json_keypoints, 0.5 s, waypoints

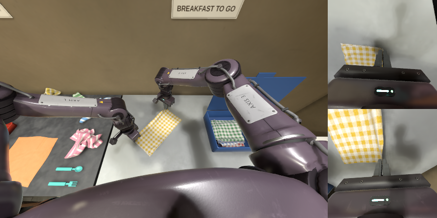R 590 -90 36, -1 -1 -100, 75 66 -2, 2. L 392 132 36, -1 -1 -100, 75 66 -1, 2. Base. Head -8 54. Camera 129 -9 668, 58 -8 -81, -14 -99 0
{"right": {"points": [591.6, -88.1, 156.1, 581.8, -96.9, 36.3, 598.2, -82.3, 35.9]}, "left": {"points": [392.6, 132.9, 155.9, 399.9, 139.1, 35.8, 383.2, 124.3, 36.1]}, "base": [0.0, 0.0, 0.000], "head": [-0.140, 0.943]}

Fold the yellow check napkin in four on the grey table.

{"right": {"points": [602.0, -79.1, 142.4, 594.4, -86.1, 22.4, 609.3, -72.8, 22.4]}, "left": {"points": [402.9, 142.2, 142.2, 411.9, 150.0, 22.1, 393.3, 133.4, 22.3]}, "head": [-0.139, 0.941]}
